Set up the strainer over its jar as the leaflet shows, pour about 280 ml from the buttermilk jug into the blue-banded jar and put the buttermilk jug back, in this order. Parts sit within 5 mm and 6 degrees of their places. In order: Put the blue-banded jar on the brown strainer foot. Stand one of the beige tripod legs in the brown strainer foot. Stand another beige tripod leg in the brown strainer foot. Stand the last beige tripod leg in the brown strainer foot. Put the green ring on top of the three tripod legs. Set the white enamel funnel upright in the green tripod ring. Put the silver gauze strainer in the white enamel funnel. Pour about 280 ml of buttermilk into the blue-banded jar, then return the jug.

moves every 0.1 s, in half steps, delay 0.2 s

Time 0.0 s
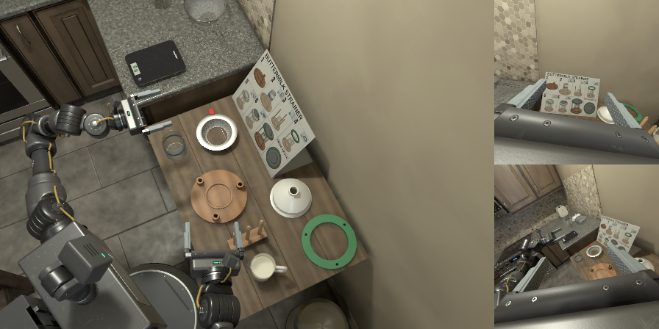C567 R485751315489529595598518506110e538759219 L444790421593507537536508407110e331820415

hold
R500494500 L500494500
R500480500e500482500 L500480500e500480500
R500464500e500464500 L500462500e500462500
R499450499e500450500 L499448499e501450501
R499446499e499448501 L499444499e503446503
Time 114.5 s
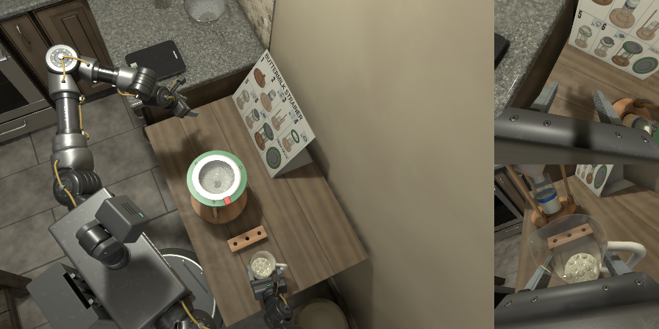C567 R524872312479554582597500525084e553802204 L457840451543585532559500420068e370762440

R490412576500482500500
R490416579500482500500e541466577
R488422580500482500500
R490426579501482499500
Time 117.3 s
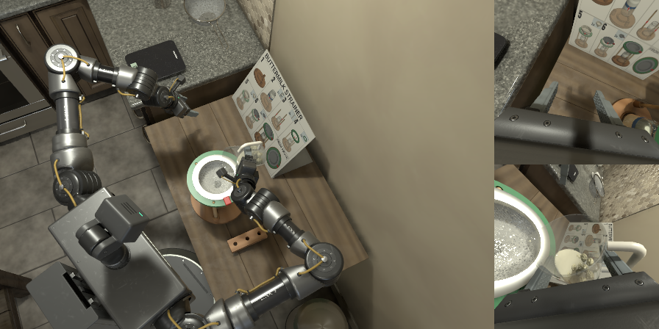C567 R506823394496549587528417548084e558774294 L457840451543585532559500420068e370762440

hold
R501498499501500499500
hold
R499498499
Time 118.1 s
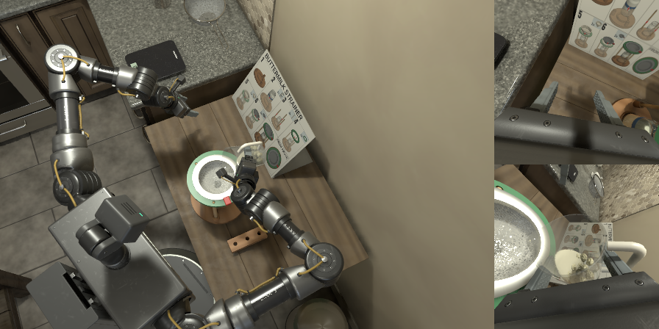C567 R506823394496549587528417548084e558775294 L457840451543585532559500420068e370762440

hold
R500502497503500494500
R499504499506500489500
R497510497509500483500
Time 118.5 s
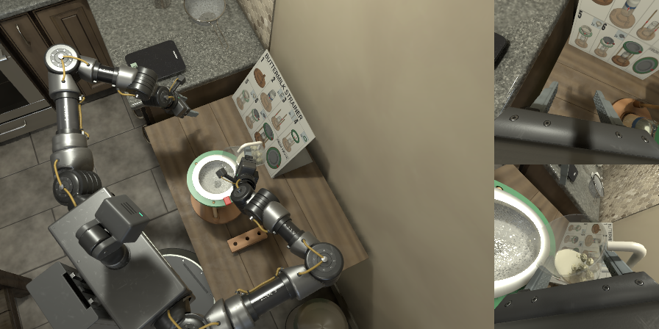C567 R506823394497549587527416548084e558775294 L457840451543585532559500420068e370762440

R496510498510500482500
R497508497509500480500e498516507
R497500497509500480500
R497498497507500485500
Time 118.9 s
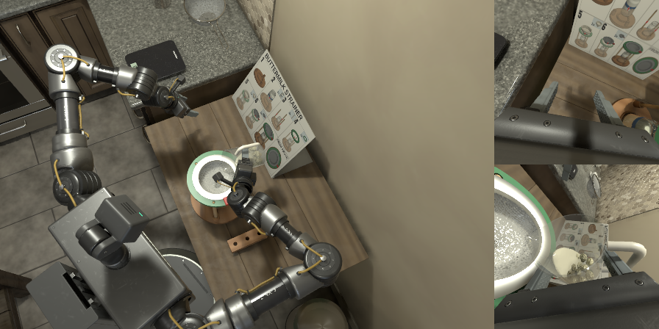C567 R505825394502543590517411542084e558779295 L457840451543585532559500420068e370762440

R494498497506500489500
R496498498506500492500
R499496499504500493500
R499498499503500494500
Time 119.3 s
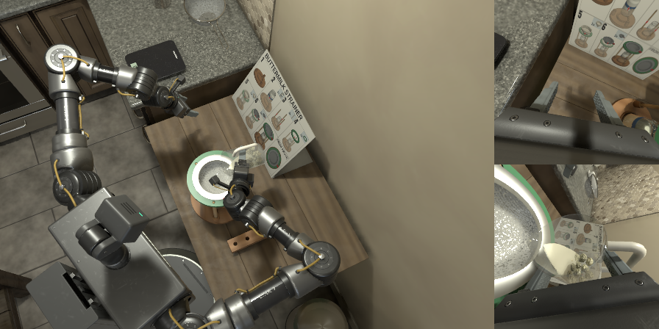C567 R504825394506539592509408538084e557781296 L457840451543585532559500420068e370762440

R499496499503500494500
R496498498503500494500
R499498499503500494500
R499498499503500494500
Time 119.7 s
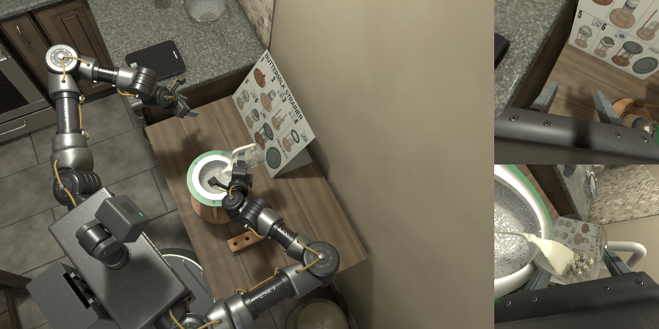C567 R504825393507537593505407537084e557782296 L457840451543585532559500420068e370762440

R499498499503500494500
R497496497503500494500
R497496497503500494500
R497496500503500494500
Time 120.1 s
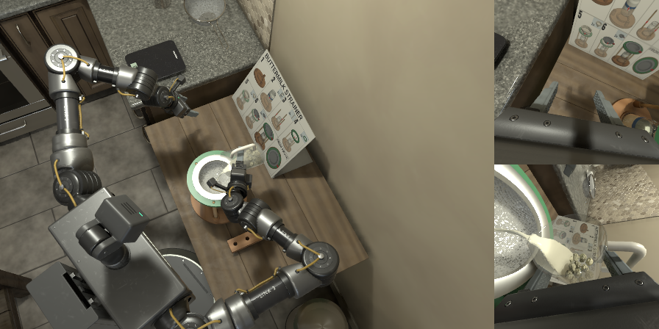C567 R504825393509535593502406535084e557783296 L457840451543585532559500420068e370762440

R497498500503500494500
R499498499
hold
hold
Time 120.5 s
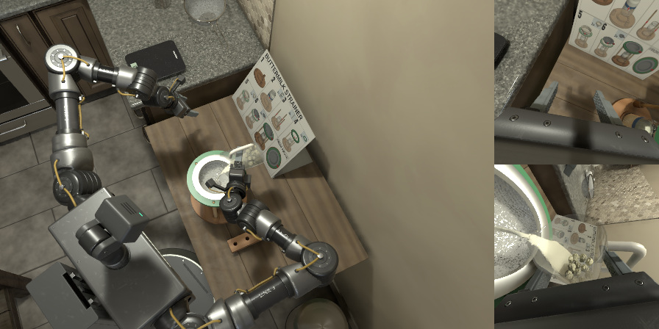C567 R504824393510533594498406534084e557785296 L457840451543585532559500420068e370762440

hold
hold
hold
hold
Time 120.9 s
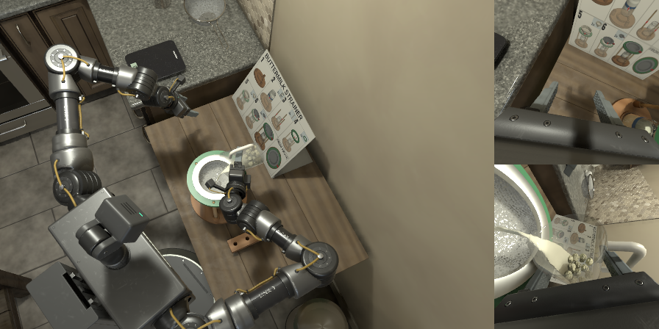C567 R504824393510533594498406534084e557785296 L457840451543585532559500420068e370762440

hold
hold
hold
R501500501497500506500
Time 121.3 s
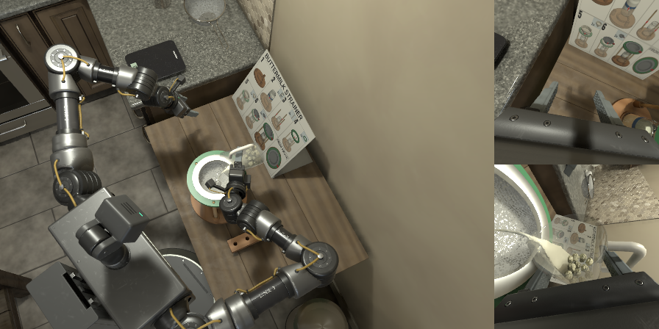C567 R504824393510533594498406534084e557785296 L457840451543585532559500420068e370762440

R503502503495500513500
R506500503490500521500
R507498502487500527500
R508490503484500532500
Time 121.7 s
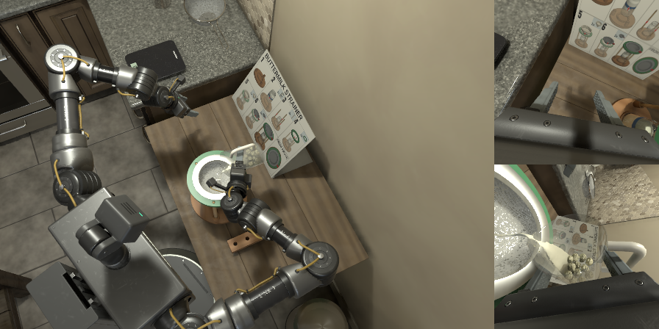C567 R504825394507537593506407537084e557783296 L457840451543585532559500420068e370762440

R507486502484500535500
R506484500482500536500
R506484500484500535500
R503484500484500535500
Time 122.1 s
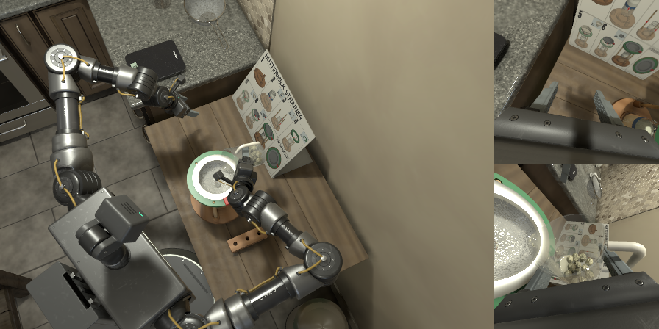C567 R505823394498547588524415546084e558777295 L457840451543585532559500420068e370762440

R500482500485500534500
R499480499487500532500e503480489
R503480494487500532500
R527498474484500532500
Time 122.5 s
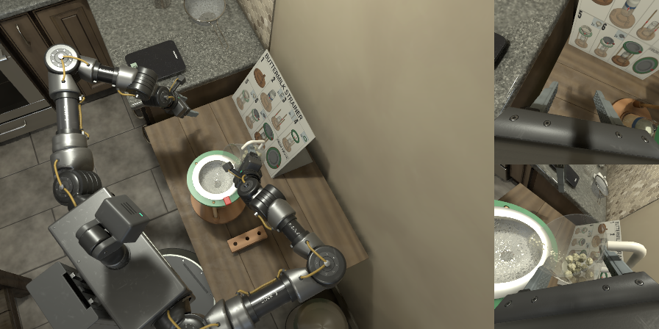C567 R506820394484556582546431556084e559771291 L457840451543585532559500420068e370762440

R552524450484500532500
R564542431485506534500
R558548422487512535500
R543548417488516534500
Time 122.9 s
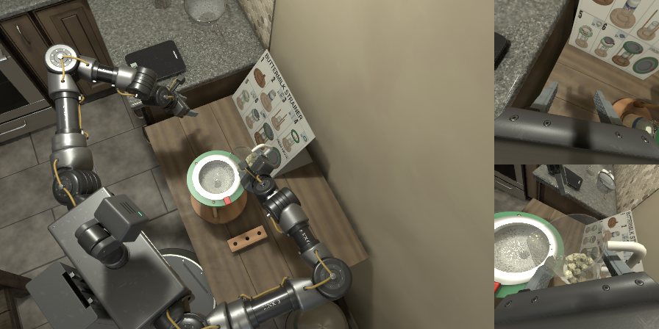C567 R514823386472559576560449562084e564775280 L457840451543585532559500420068e370762440

R530548419487516532500
R520550414487516532500
R516550413488516534500e506538408
R512552411491516534500e501540405
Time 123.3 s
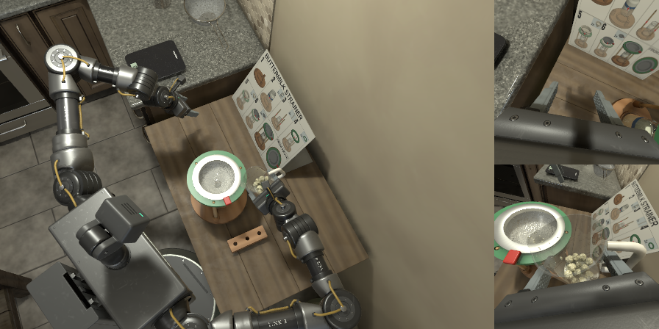C567 R521832370467559574576471558084e568784261 L457840451543585532559500420068e370762440

R509550411492516535500e495540402
R505548412494514531500
R503550411495514527500
R502552410498516516500
